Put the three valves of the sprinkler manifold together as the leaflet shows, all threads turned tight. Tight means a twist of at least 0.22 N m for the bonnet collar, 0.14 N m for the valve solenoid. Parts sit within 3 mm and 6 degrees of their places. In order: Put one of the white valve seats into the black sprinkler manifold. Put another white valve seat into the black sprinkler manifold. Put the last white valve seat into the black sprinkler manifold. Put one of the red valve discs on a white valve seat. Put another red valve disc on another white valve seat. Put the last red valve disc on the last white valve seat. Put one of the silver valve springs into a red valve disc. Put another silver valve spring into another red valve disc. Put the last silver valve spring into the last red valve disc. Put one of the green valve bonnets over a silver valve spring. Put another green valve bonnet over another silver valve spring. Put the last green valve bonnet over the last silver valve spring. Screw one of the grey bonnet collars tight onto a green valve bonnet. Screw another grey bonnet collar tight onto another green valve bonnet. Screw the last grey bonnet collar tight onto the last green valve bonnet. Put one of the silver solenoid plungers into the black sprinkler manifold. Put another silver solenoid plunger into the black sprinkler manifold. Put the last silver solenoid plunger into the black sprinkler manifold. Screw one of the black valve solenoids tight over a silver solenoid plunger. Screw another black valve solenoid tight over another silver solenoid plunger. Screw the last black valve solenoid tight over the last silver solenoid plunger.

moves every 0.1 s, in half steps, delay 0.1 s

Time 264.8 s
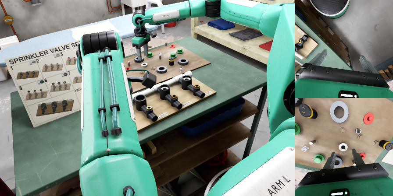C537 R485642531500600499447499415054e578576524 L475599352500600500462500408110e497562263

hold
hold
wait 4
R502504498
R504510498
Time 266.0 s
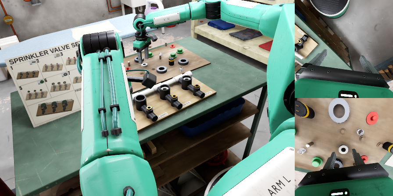C537 R486649531500600500447500415054e578579524 L475599352500600500462500408110e497562263

R502526500
R502516500
hold
hold
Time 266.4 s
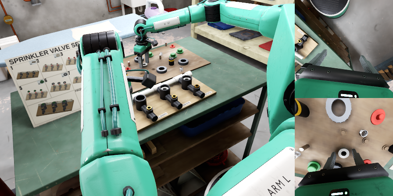C537 R486654531500600500447500415054e578581523 L475599352500600500462500408110e497562263

R502496498500500500473
hold
hold
hold
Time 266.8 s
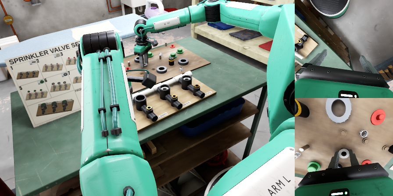C537 R486654531500600500447500415033e578581523 L475599352500600500462500408110e497562263

hold
R502498500500500500493
R502498500500500500504
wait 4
R502486498
R502470498
R501446492
R502430482
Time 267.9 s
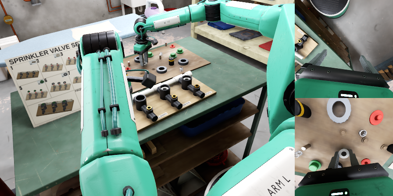C537 R486649531500600500447500415033e578578524 L475599352500600500462500408110e497562263

R502426462
R502438438e496468498 Le498500504
R500458412
R498476395
